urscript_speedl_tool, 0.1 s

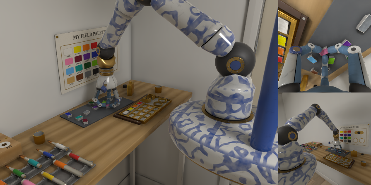R -133 462 987, 0 100 0, -86 0 52, 19, tips 0 -17 134, 15 9 133, -15 10 134. Base. Camera 474, 0 37 93, 100 -1 0

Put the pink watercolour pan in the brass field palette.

speedl(in_tool([0.000, 0.000, 0.000, 0.00, 0.00, 0.00]), a=5)
rq_move(249)
set_thumb([0.000, 0.023, -0.006])
set_index([0.024, 0.017, -0.009])
set_middle([0.022, -0.019, -0.016])
set_base([0.000, 0.000, 0.00])
